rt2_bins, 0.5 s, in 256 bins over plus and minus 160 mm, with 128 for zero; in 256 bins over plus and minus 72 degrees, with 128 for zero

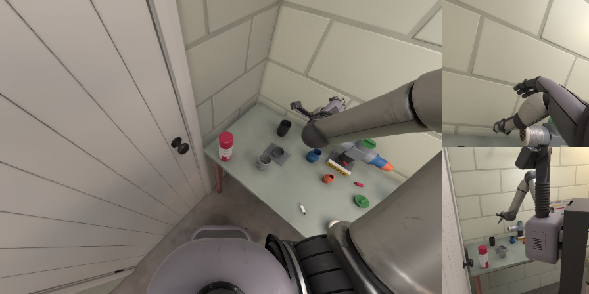R 508 -343 233, 72 -14 -68, 28 -84 46, 72, tips 13 -3 104, 18 81 105, 3 82 105, -10 82 102. Base. Head -1 58. Camera 120 -2 618, 52 -1 -85, -1 -100 0

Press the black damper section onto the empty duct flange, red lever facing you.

0 128 128 128 128 128 128 27 128 128 128 128 128 128 128 128 128 128 128 128 134 146 148 128 128
